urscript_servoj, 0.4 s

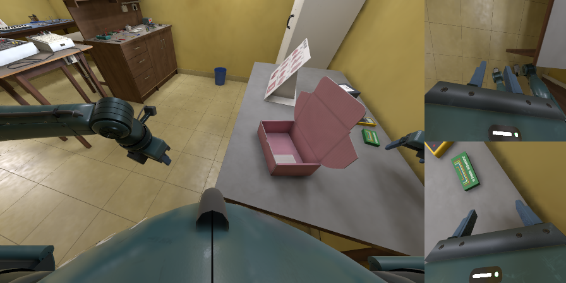R joints 84 85 -102 64 85 -46 25, 432 -729 917, 37 -32 -87, -65 -76 1, 86. L joints 94 56 -99 134 75 -76 57, 369 162 970, 24 -11 -97, -41 -91 0, 39. Torso joints 414. Base. Head 0 48. Camera 108 0 1341, 67 0 -74, 0 -100 0
servoj([1.4692, 1.4849, -1.7852, 1.1203, 1.4787, -0.8104, 0.4418]) # right
rq_move(56) # right
servoj([1.6475, 0.9713, -1.7286, 2.3444, 1.3175, -1.3198, 0.9889]) # left
rq_move(165) # left
set_torso([0.414])
set_base([0.000, 0.000, 0.0000])
set_head([0.0000, 0.8363])

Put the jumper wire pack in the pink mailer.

servoj([1.4688, 1.4843, -1.7854, 1.1197, 1.4787, -0.8095, 0.4420]) # right
servoj([1.6473, 0.9706, -1.7288, 2.3426, 1.3182, -1.3197, 0.9877]) # left
set_base([-0.007, -0.056, 0.0828])
